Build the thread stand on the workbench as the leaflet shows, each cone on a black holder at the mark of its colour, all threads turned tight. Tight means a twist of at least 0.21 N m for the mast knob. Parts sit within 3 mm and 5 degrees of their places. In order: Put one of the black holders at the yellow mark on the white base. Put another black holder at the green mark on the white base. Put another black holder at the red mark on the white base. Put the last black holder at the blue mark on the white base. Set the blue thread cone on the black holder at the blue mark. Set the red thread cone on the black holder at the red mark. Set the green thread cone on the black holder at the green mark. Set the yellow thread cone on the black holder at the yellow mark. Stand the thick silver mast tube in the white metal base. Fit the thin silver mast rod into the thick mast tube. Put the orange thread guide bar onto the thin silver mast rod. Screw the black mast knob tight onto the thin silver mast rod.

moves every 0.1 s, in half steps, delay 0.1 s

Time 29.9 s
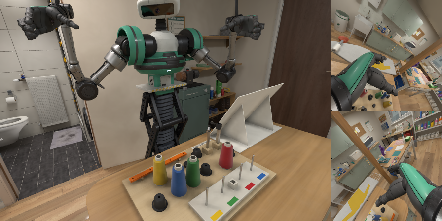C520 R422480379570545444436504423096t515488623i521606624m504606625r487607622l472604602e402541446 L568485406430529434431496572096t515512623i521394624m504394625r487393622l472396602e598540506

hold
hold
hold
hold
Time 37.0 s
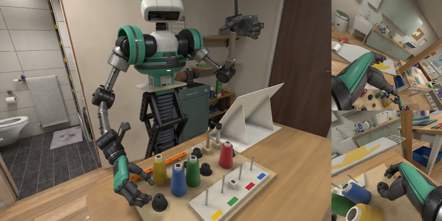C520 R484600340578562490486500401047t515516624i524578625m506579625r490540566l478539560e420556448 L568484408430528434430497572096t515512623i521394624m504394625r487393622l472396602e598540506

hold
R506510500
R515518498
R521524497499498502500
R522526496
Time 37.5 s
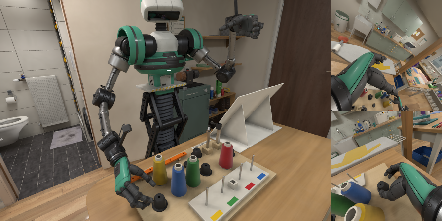C520 R486603340578562490487500401048t515516624i524579625m506579625r490540566l478539560e422557447 L568484408431528434430497572096t515512623i521394624m504394625r487393622l472396602e598540506

R519526497
R517520498
hold
hold
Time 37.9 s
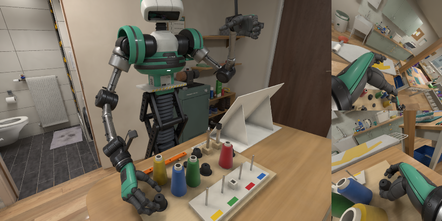C520 R490608339577563490487500401048t515516624i524579625m506579625r490540566l478539560e425558445 L568484408430528434430497572096t515512623i521394624m504394625r487393622l472396602e598540505

R500500500
R500500500
L500500500
hold
Rt500505500i500495500m500496500
R501500498500502500500
Ri500495500m500496500
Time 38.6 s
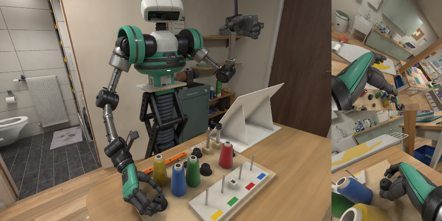C520 R490608339577563490487500401043t515518624i524576625m506577625r490540566l478539560e426558445 L568484408430528434430497572096t515512623i521394624m504394625r487393622l472396602e598540506

R501502498500500500500t500504500i500495500m500496500
Ri500495500m500496500
Rt500503500i500495500m500496500
Rt500504500i500495500m500496500
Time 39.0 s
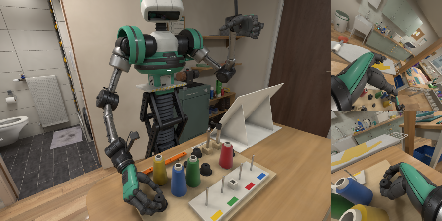C520 R490608339577563490487500401034t515522624i524570625m506572625r490540566l478539560e426558445 L568484408430528434430497572096t515512623i521394624m504394625r487393622l472396602e598540506

Ri500495500m500496500
Rt500499500i500500499m500496500
Rt500504499i500498499m500499500r500500499
Rt501510498i499496499m500498499r500500497l501500498
Rt501515497i499493499m500497498
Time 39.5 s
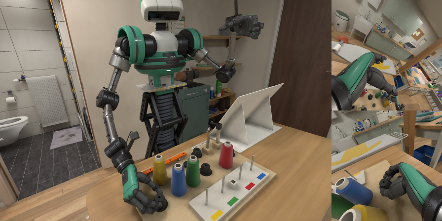C520 R490608339577563490487500401031t515522624i524567625m506569625r490540566l478539560e426558445 L568484408430528434430497572096t515512623i521394624m504394625r487393622l472396602e598540506

Rm500495498r500500497l501500497
Ri499492498r500500497
Rm500494498r500500497l501500498
R502490501r500500497l500500498
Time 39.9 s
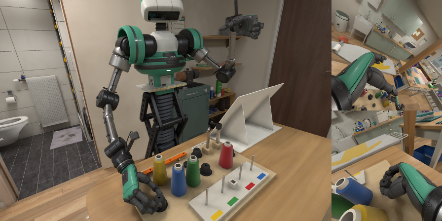C520 R490608339577563490487500401029t515524624i524567625m506569625r490540562l479539557e426558445 L568484408430528434430497572096t515512623i521394624m504394625r487393622l472396602e598540506

R502470501r500500497l500500498
R509452498500498500500
R515442498500494500500r500501497l500501498
R528428495500488500500
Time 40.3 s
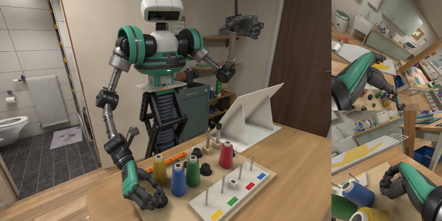C520 R491602338577563491488500401029t515524624i524567625m506568625r490540559l479539554e425558445 L568484408430528434430497572096t515512623i521394624m504394625r487393622l472396602e598540506

R541416492501484498500
R554412492501480498500r499501499l500501498
R567418491500478500500
R582440489500478500500
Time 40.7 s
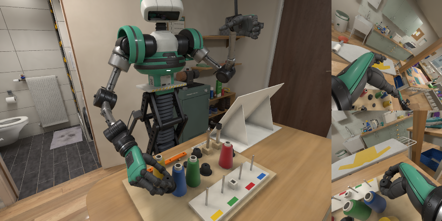C520 R501585337578562500500500400028t515524624i524567625m506568625r490541557l478541552e426555437 L568484408430528434430497572096t515512623i521394624m504394625r487393622l472396602e598540506

R597474487500478500500r500502499
R596506489500480500500
R584520489498484499500
R558528493498488499500
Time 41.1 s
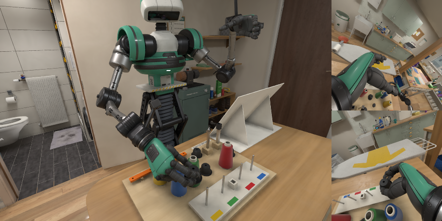C520 R520581335577563512515501401028t515524624i524567625m506568625r490543556l478541551e438553427 L568484408431528434430497572096t515512623i521394624m504394625r487393622l472396602e598540506

R532530496
R513524499
R504512501
hold
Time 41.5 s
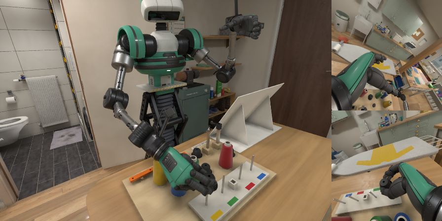C520 R526586334577562515519500402028t515524624i524567625m506568625r490543556l478541551e443553425 L568484408430528434430497572096t515512623i521394624m504394625r487393622l472396602e598540506

hold
hold
R498502499
R496506499
R496508499
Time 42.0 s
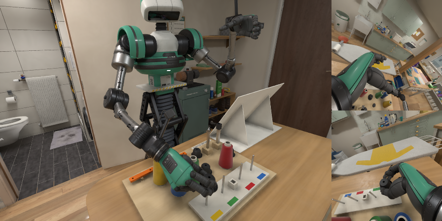C520 R526587334577563514519500402028t515524624i524567625m506568625r490543556l478541551e443553425 L568484408430528434430497572096t515512623i521394624m504394625r487393622l472396602e598540506

R498508499
R500508500
R500506500
R500506500
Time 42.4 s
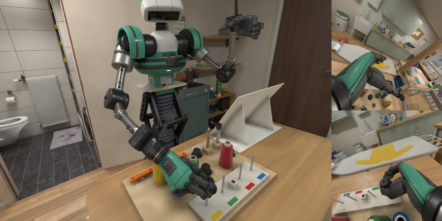C520 R526588334577562515519500402028t515524624i524567625m506568625r490543556l478541551e444553425 L568484408430528434430497572096t515512623i521394624m504394625r487393622l472396602e598540506

R500508500
R500508500
R500506500
R500506500
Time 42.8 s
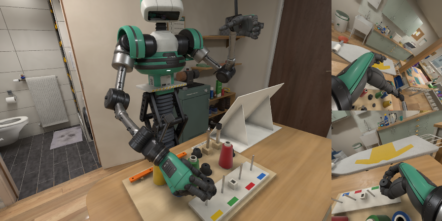C520 R525590334577563515519500402028t515524624i524567625m506568625r490543556l478541551e444553426 L568484408430528434430497572096t515512623i521394624m504394625r487393622l472396602e598540506

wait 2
R500498500
hold
R500506500
R500520500
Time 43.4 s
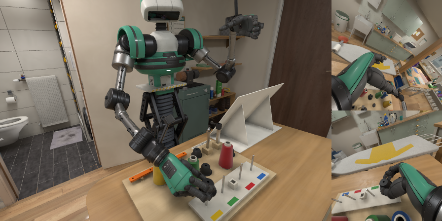C520 R525590334577562514519500402028t515524624i524567625m506568625r490543556l478541551e444553426 L568484408430528434430497572096t515512623i521394624m504394625r487393622l472396602e598540506

R500534500
R500544500
R500546500
R500544500
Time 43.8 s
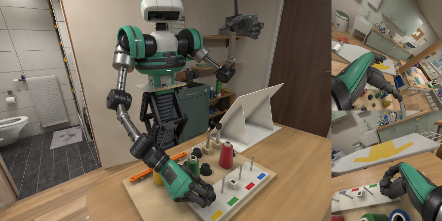C520 R525598334577562515519500402028t515524624i524567625m506568625r490543556l478541551e448554426 L568484408431528434430497572096t515512623i521394624m504394625r487393622l472396602e598540506

R500538500
R500528500
R498516499
R500506500
